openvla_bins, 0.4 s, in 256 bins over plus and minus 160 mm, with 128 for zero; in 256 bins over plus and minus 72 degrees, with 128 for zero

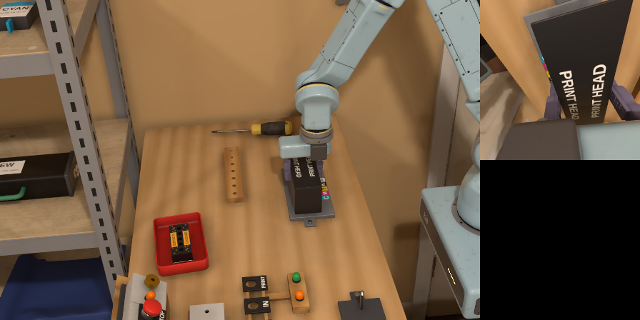R 164 25 1407, 6 82 57, -100 8 -1, 55. Base. Camera 1755, -7 -82 -57

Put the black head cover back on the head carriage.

129 132 131 128 128 128 162 128 128 128
